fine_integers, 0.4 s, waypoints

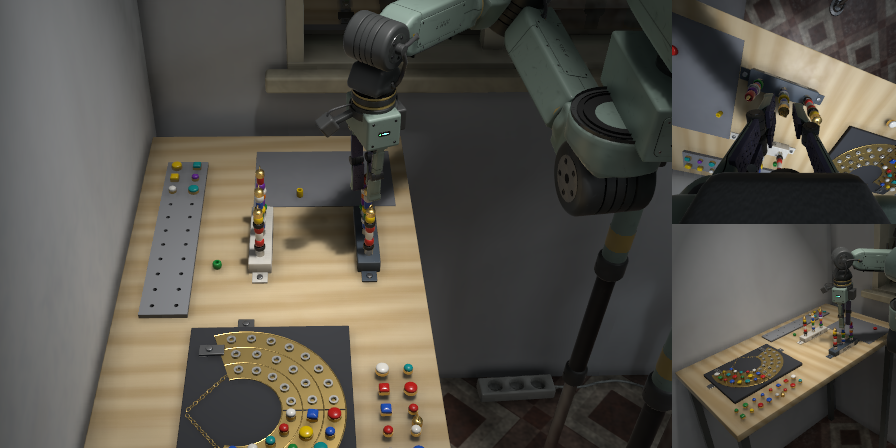R 551 -84 922, 0 0 -100, -33 95 0, 22. Camera 652 953 1731, -4 -76 -65, -100 3 2
55053,-8395,92235,5198,-30946,2,2163

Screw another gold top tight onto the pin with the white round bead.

55035,-8372,92228,18354,-25454,-22,2166
